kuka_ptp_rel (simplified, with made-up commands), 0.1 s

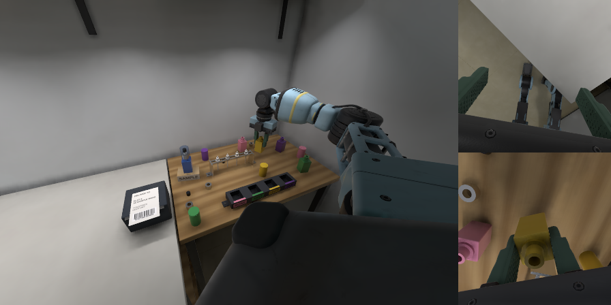R joints 113 90 -78 77 89 -93 83, 398 -684 82, 1 0 -100, -99 11 -1, 35. L joints 152 34 -90 105 119 -99 73, 442 134 272, 0 0 -100, 0 -100 0, 110. Torso joints 339. Head -57 34. Camera 184 -75 457, 45 -69 -57, -84 -54 0

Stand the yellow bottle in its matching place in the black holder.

R: PTP_REL {A1 0.40, A2 1.84, A3 0.96, A4 4.00, A5 0.42, A6 -1.33, A7 -1.53}
R: GRIP(0.0)
